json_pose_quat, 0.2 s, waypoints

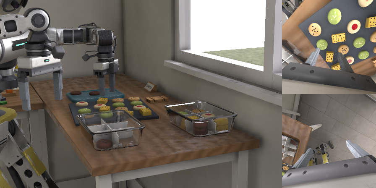R 360 -355 1000, 1 0 -100, -28 -96 0, 110. L 340 236 893, 1 0 -100, 27 96 1, 60. Base. Camera 884 -1376 1268, -24 94 -22, 97 24 -3
{"right": {"position": [0.360, -0.355, 1.000], "rotation": [0.000, -0.990, 0.143, -0.003], "gripper": 0.110}, "left": {"position": [0.340, 0.236, 0.893], "rotation": [0.002, 0.135, 0.991, 0.002], "gripper": 0.060}, "base": [0.000, 0.000, 0.000]}

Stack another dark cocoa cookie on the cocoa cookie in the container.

{"right": {"rotation": [0.003, -0.991, 0.137, 0.000]}, "left": {"position": [0.318, 0.288, 0.892], "rotation": [0.002, 0.133, 0.991, 0.009]}, "base": [0.000, 0.001, 0.000]}
